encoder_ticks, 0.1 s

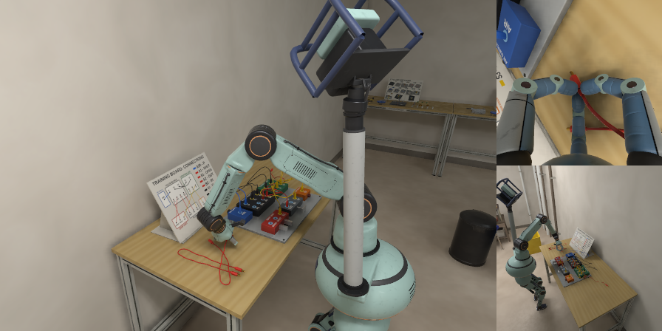R joints -26 47 101 -54 54 -30, 460 66 846, 11 -63 -76, -14 75 -64, 7, tips 0 -11 132, 10 5 132, -11 5 132. Torso joints 290. Base. Camera -208 976 1661, 49 -78 -39, -85 -53 0
1752,2579,3202,1430,2666,1705,7,0,-11,132,10,5,132,-11,5,132,290,0,0,2048

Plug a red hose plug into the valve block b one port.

1752,2585,3201,1427,2662,1710,0,0,-10,131,7,4,130,-9,4,130,290,0,0,2048
